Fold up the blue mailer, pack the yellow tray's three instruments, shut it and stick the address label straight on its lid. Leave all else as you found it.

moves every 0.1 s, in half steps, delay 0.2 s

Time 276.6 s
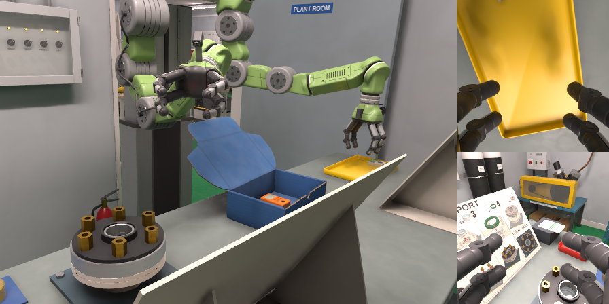C517 R480528404488526404401500512060t519462647i518537647m482537646r482462646e445553514 L615580548499600499556500417067t519542646i518459646m482459646r482541646e546529580

L572506573501472497500
L558504557499478498500
L541502542499484498500
L521500522501490497500
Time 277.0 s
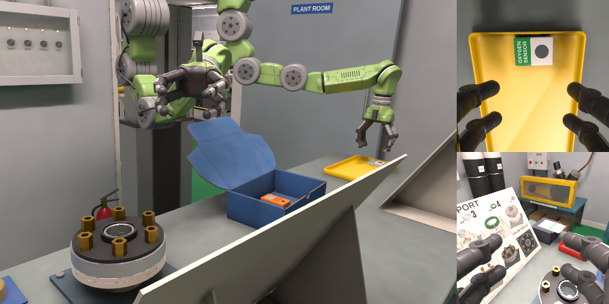C517 R480528404488525404401500512060t519462647i518537647m482537646r482462646e445553514 L631582564499600500572501431067t519542646i518459646m482459646r482541646e557526585

L505498509501496497500
hold
hold
hold
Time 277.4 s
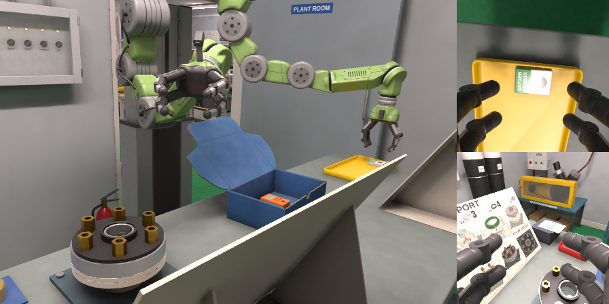C517 R480528404488525404401500512060t519462647i518537647m482537646r482462646e445553514 L638583570500600500578500437067t519542646i518459646m482459646r482541646e562524587

hold
L497498497
hold
hold
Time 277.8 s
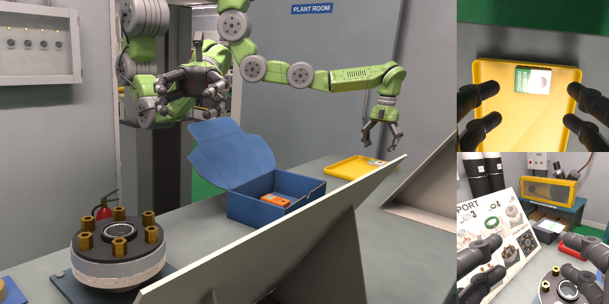C517 R480528404488525404401500512060t519462647i518537647m482537646r482462646e445553514 L637583570500600500578500437067t519542646i518459646m482459646r482541646e562524587

L496498500
hold
hold
L498516501500502500500t500499500i500501500m500501500r500499500
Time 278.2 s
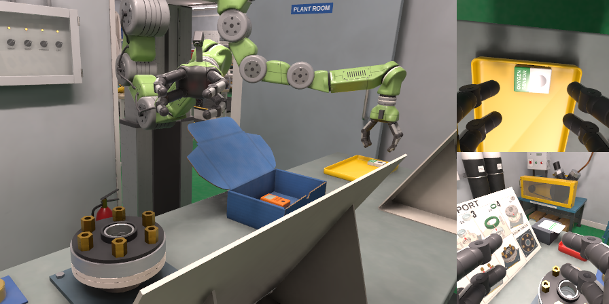C517 R480528404488525404401500512060t519462647i518537647m482537646r482462646e445553514 L637583570500600500578500437067t519542646i518459646m482459646r482541646e562525587

L498536501500504500500
L496548501500506500500
L496548501
L496540501499504498500
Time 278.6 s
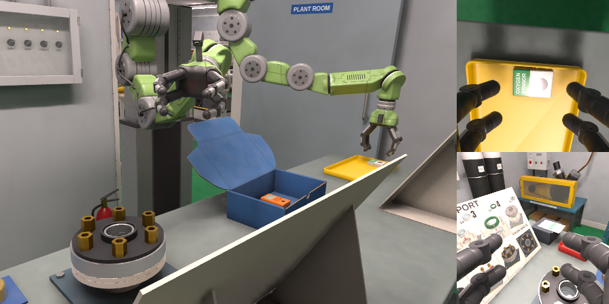C517 R480528404488525404401500512060t519462647i518537647m482537646r482462646e445553514 L637588570500600500576500436066t519541646i518459646m482459646r482541646e562526587

L496530501
L496524501
L498520501
L497512499
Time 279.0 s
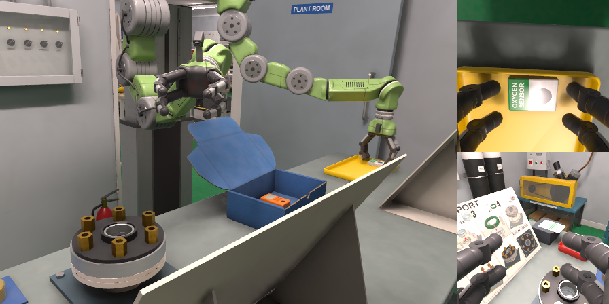C517 R480528404488525404401500512060t519462647i518537647m482537646r482462646e445553514 L637596570500600500575500434066t519541646i518459646m482460646r482540646e561529587

hold
hold
Lt500497500i500503500m500503500r500497500
Li500505500m500505500r500495500
Lt500492500i500512499m500511499r500488499
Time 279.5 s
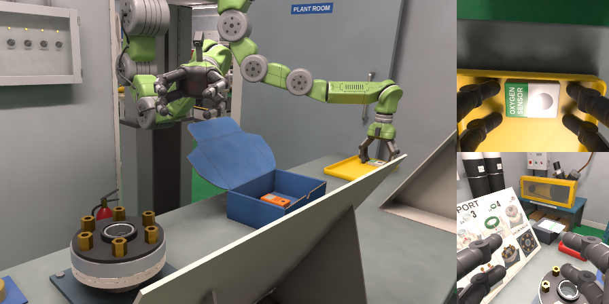C517 R480528404488525404401500512060t519462647i518537647m482537646r482462646e445553514 L637599570500600500575500434066t519541646i518459646m482460646r482540646e561531587

Lt500498500i500503500m500503500r500497500
Lt500499501i500500501
Lr500503501
Lt500497500i500502500m500501500r500499500
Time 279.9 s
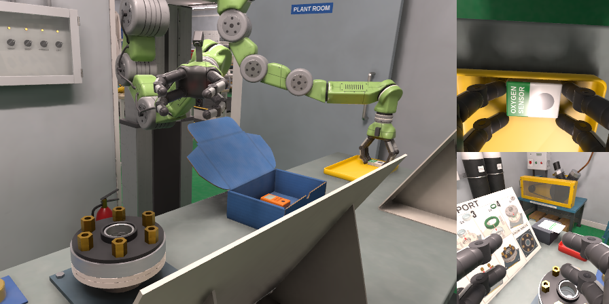C517 R480528404488525404401500512060t519462647i518537647m482537646r482462646e445553514 L637599570500600500575500434053t519535646i518466646m482467646r482533646e561531587

Lt500496499i500506499m500506499r500494499
Lt500491498i500514498m500514498r500486498
Lt500487497i500520496m500519496r500481496
Lt500487497m500516496
Li500520495m500508498r500488497
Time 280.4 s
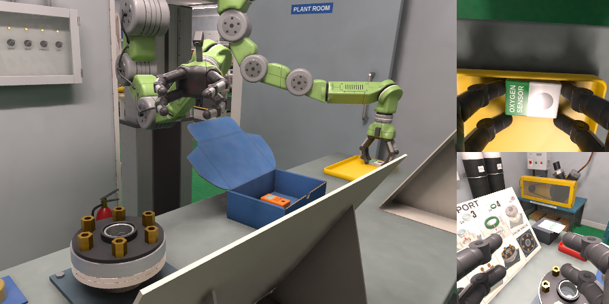C517 R480528404488525404401500512060t519462647i518537647m482537646r482462646e445553514 L637599570500600500575500434051t519533646i518466646m482474645r482529646e561531587

Lm500499501
Lt500488497i500523494r500500501
Lt499489498i500519496r500505502
Lt499490498r500506502
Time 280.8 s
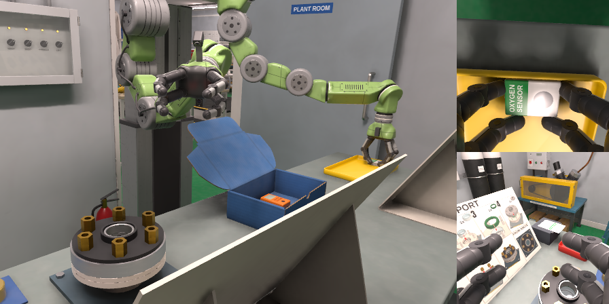C517 R480528404488525404401500512060t519462647i518537647m482537646r482462646e445553514 L637599570500600500575500434049t519532646i518467646m482484643r482517643e561531587

hold
Lm500499500r500501500
Lt500488497i500519495r500499499
hold
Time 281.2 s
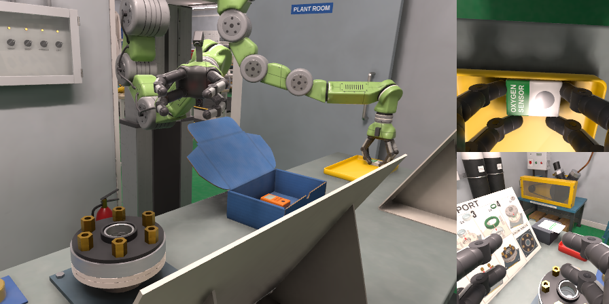C517 R480528404488525404401500512060t519462647i518537647m482537646r482462646e445553514 L637599570500600500575500434049t518533646i518468646m482482644r482522645e561531587

hold
L492486496t500487497i500520495m500501500r500498500
L489474493
Re501502497 L487456488e493482494
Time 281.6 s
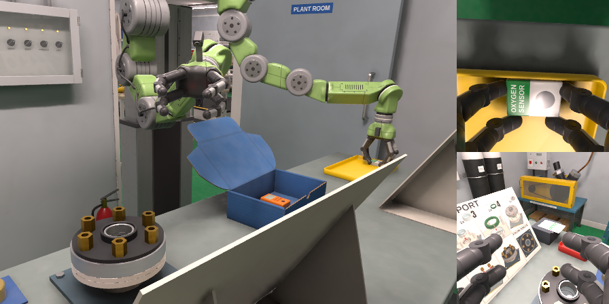C517 R480528404488525404401500512060t519462647i518537647m482537646r482462646e445553514 L637599570500600500575500434048t518532646i518468646m482482644r482521644e561531587

L485446488t500488497i500518495r500501500
L487444488t500490498i500517496m500499500
L488454490i500516496r500503501
L493468492t500489498i500517496
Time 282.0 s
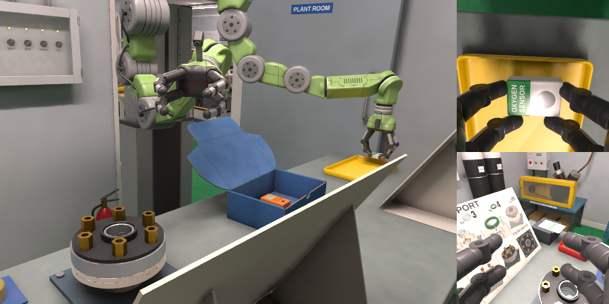C517 R480528404488525404401500512060t519462647i518537647m482537646r482462646e445553514 L635590567501600500575499434048t518532646i518469646m482482644r482520644e559528586

L495488498r500501500
Lr500499500
hold
L496496501
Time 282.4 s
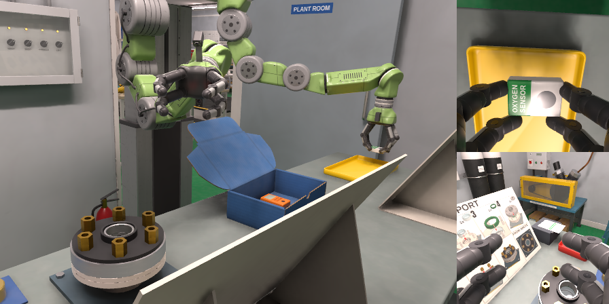C517 R480528404488525404401500512060t519462647i518537647m482537646r482462646e445553514 L634585566501600500575499434047t518532646i518469646m482481644r482522645e558526586

L496478501
L496460500t500491498i500515496m500499500r500501500
L490456491i500513497m500498501r500502501
L479464478501504502500
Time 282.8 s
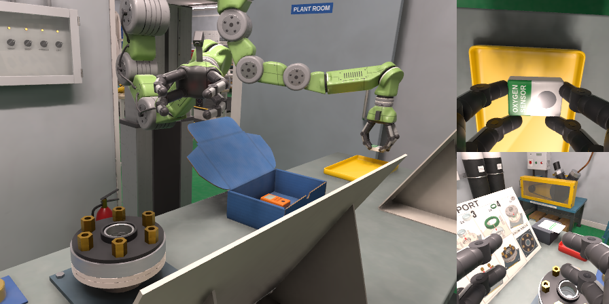C517 R480528404488525404401500512060t519462647i518537647m482537646r482462646e445553514 L634582566501600500575500434047t518532646i518469646m482481644r482521645e558526586

L465474462501514502500i500514497r500502500
L450480446500524500500r500501500
L432490427500532500500i500513497
L421492414500536500500
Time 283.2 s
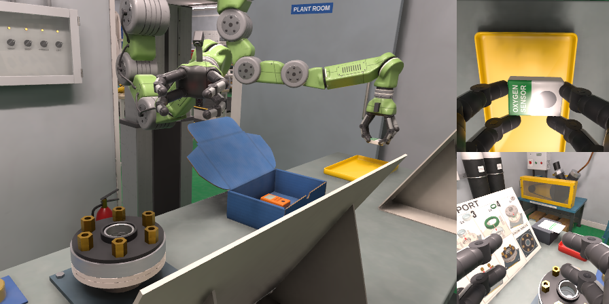C517 R480528404488525404401500512060t519462647i518537647m482537646r482462646e445553514 L629576560500600500571500429047t518532646i518469646m482480645r482523645e556523584

L415496408501538502500i500514496m500501499r500499499
L413496404501538502500
L415496404501538502500
L416496405499536503500
